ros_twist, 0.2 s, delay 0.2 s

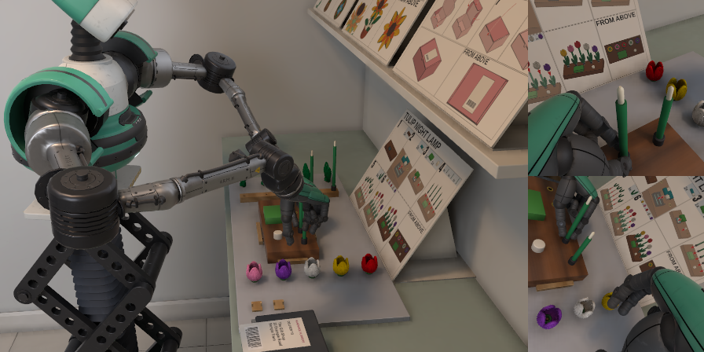R 472 -188 155, 0 0 -100, 62 79 0, 47, tips 15 16 125, 24 77 125, 6 78 126, -10 40 66, -21 39 59. L 479 18 69, -2 -53 -85, -100 5 -1, 2, tips 15 -35 125, 16 -57 127, 7 -46 63, -10 -42 56, -22 -42 51. Base. Camera 456 -1187 723, -5 91 -40, 100 4 -2

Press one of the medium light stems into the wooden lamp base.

right_twist: {linear: {x: 0.000, y: 0.000, z: 0.000}, angular: {x: 0.00, y: 0.00, z: 0.00}}
right_gripper: {position: 0.047}
right_thumb: {thumb_x: 0.000, thumb_y: 0.000, thumb_z: 0.000}
right_index: {index_x: 0.000, index_y: 0.000, index_z: 0.000}
right_middle: {middle_x: 0.000, middle_y: 0.000, middle_z: 0.000}
right_ring: {ring_x: 0.000, ring_y: 0.000, ring_z: 0.000}
right_little: {little_x: 0.000, little_y: 0.000, little_z: 0.000}
left_twist: {linear: {x: 0.000, y: 0.000, z: 0.000}, angular: {x: 0.00, y: 0.00, z: 0.00}}
left_gripper: {position: 0.014}
left_thumb: {thumb_x: 0.000, thumb_y: 0.022, thumb_z: 0.000}
left_index: {index_x: 0.000, index_y: -0.028, index_z: -0.008}
left_middle: {middle_x: 0.000, middle_y: -0.002, middle_z: 0.018}
left_ring: {ring_x: 0.002, ring_y: 0.003, ring_z: 0.016}
left_little: {little_x: -0.002, little_y: 0.010, little_z: 0.016}
cmd_vel: {linear: {x: 0.000, y: 0.000}, angular: {z: 0.00}}
